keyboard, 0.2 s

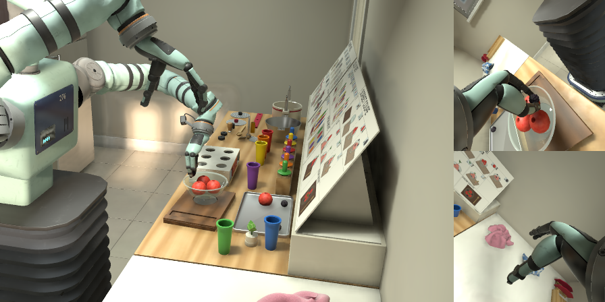R -83 234 813, 0 100 0, 98 0 -19, 81, tips 13 -10 103, 18 89 104, 3 90 105. L -81 595 1348, 0 100 0, 25 0 97, 8, tips 12 -25 104, 13 -54 106, 6 -37 58. Base. Camera 697, 1 36 93, 100 -3 0

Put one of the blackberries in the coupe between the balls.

L> f4 x8
